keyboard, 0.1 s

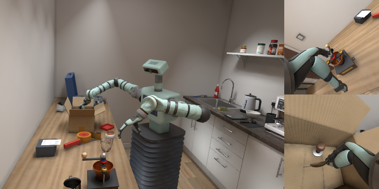R -489 618 1771, 12 97 -21, -88 20 43, 0, tips 10 35 104, 18 38 104, 4 42 105. L -24 441 993, 0 100 0, 91 0 41, 81, tips 13 16 100, 17 -95 101, 4 -96 102. Base. Camera 733, 2 21 98, 100 -9 0

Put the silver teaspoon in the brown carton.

R> f16
